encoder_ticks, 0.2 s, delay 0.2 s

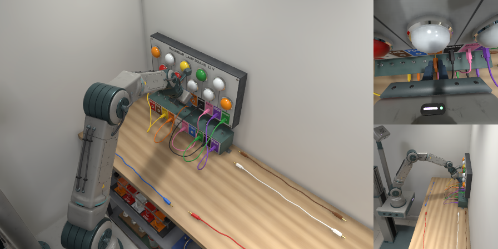R joints -23 27 -2 90 -21 31 36, 685 196 165, 57 0 -82, 1 -100 0, 12. Torso joints 453. Base. Camera -46 -487 960, 54 50 -68, 69 -72 1
1786,2354,2023,3077,1807,2404,2459,12,453,0,0,2048

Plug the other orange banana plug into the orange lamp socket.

1793,2372,2028,3049,1813,2414,2448,0,453,0,0,2048
